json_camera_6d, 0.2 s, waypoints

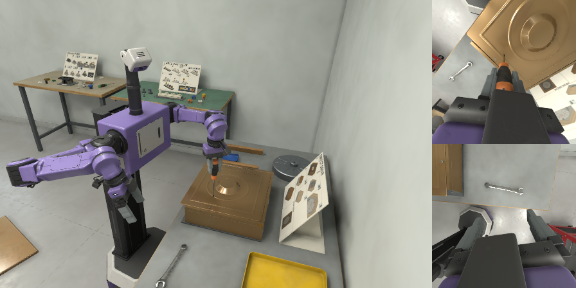R -281 227 969, 34 83 43, -3 47 -88, 94. L -7 109 1207, -3 88 47, 93 -14 33, 30. Base. Camera 941, 3 -88 -47
{"right": {"position": [-0.281, 0.227, 0.969], "rotation": [0.939, -0.291, -0.183, -0.026, 0.471, -0.882], "gripper": 0.094}, "left": {"position": [-0.007, 0.109, 1.207], "rotation": [-0.358, -0.453, 0.816, 0.933, -0.144, 0.329], "gripper": 0.030}, "base": [0.000, 0.000, 0.000]}

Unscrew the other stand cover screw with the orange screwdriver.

{"right": {"position": [-0.281, 0.226, 0.969], "rotation": [0.939, -0.291, -0.183, -0.025, 0.472, -0.881], "gripper": 0.094}, "left": {"position": [-0.015, 0.129, 1.187], "rotation": [0.232, -0.450, 0.862, 0.972, 0.131, -0.194], "gripper": 0.000}, "base": [0.000, 0.000, 0.000]}
